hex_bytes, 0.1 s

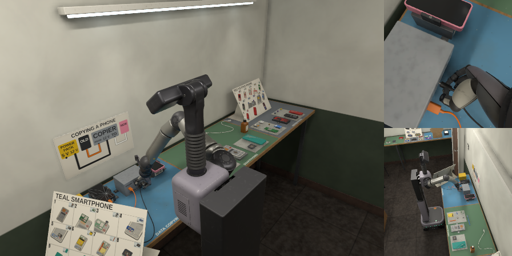R -341 881 1102, -74 67 -9, 57 69 44, 0, tips 13 30 90, 16 47 91, 5 38 52, -8 36 47. Base. Camera 917, -2 44 90, 100 5 0

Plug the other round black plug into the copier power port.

8087FC80D800800800FFF800800800800800800800800800800800800800800800
